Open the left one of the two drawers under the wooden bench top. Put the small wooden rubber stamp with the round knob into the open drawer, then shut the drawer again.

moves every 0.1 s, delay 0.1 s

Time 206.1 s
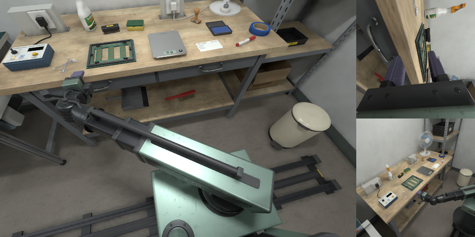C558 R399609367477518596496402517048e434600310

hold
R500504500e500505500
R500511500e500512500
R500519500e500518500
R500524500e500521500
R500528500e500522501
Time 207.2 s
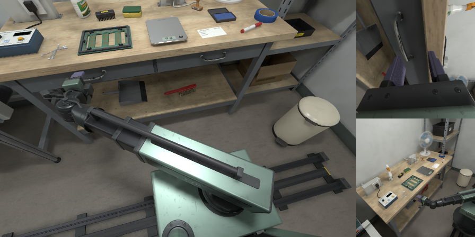C558 R399610367477519595495402519048e434599310

R500524500e500521500
R500523500e500521500
R500519500e500521500
R500513500e500516500
hold
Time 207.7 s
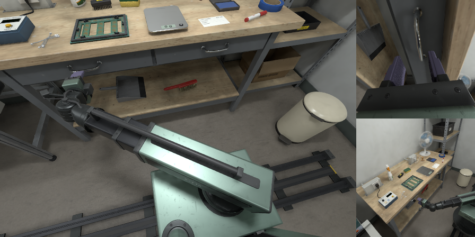C558 R399609367477518596495402517048e434599310

hold
hold
hold
R500500501
R498500508
R496500517
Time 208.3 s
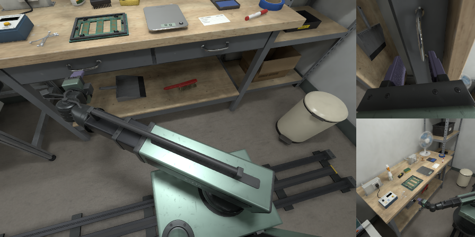C558 R399609367477518596496402517048e434600310

R494500524
R493500527
R494500525
R495499520501500501492
R496499514
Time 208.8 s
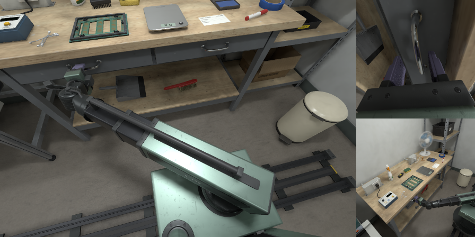C558 R396609379477518596496402517048e430600321

R497500509500500500500
hold
hold
R500500500500500500460
hold
